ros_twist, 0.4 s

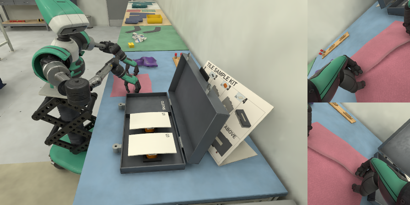R 460 -117 15, 1 1 -100, 100 3 1, 28, tips 15 20 124, 21 61 126, 4 65 125, -12 66 121, -28 62 109. L 454 98 16, 1 -1 -100, -100 -1 -1, 22, tips 15 -22 125, 21 -58 126, 4 -60 125, -13 -59 122, -28 -60 109. Base. Camera 516 -1112 627, 6 81 -58, 100 -8 0

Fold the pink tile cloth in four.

right_twist: {linear: {x: 0.000, y: 0.000, z: 0.000}, angular: {x: 0.00, y: 0.00, z: 0.00}}
right_gripper: {position: 0.011}
right_thumb: {thumb_x: 0.000, thumb_y: 0.013, thumb_z: 0.001}
right_index: {index_x: 0.000, index_y: -0.020, index_z: -0.002}
right_middle: {middle_x: 0.000, middle_y: -0.013, middle_z: 0.000}
right_ring: {ring_x: 0.000, ring_y: -0.013, ring_z: 0.000}
right_little: {little_x: 0.000, little_y: -0.016, little_z: 0.000}
left_twist: {linear: {x: 0.000, y: 0.000, z: 0.000}, angular: {x: 0.00, y: 0.00, z: 0.00}}
left_gripper: {position: 0.001}
left_thumb: {thumb_x: 0.000, thumb_y: -0.018, thumb_z: -0.002}
left_index: {index_x: 0.000, index_y: 0.017, index_z: -0.003}
left_middle: {middle_x: 0.000, middle_y: 0.016, middle_z: 0.000}
left_ring: {ring_x: 0.000, ring_y: 0.016, ring_z: 0.000}
left_little: {little_x: 0.001, little_y: 0.016, little_z: 0.000}
cmd_vel: {linear: {x: 0.000, y: 0.000}, angular: {z: 0.000}}
